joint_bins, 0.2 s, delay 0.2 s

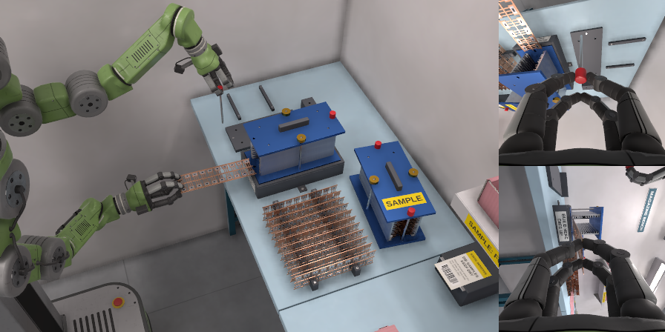R joints -63 -33 59 35 48 82 -80, 450 42 79, 100 1 9, -9 0 100, 0, tips 18 -4 145, 18 6 145, -18 6 145, -18 -4 145. L joints 4 9 67 49 142 124 35, 654 212 250, 41 -7 -91, 17 99 0, 12, tips 19 12 146, 18 -16 146, -18 -6 146, -18 4 146. Torso joints 786. Base. Camera 354 -950 1278, 20 62 -76, 94 -33 -3

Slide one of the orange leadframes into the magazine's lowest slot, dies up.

136 130 128 128 127 119 132 0 128 128 128 128 128 128 128 128 128 128 128 128 128 128 128 128 128 128 128 0 128 128 128 128 128 128 128 128 128 128 128 128 128 128 128 128
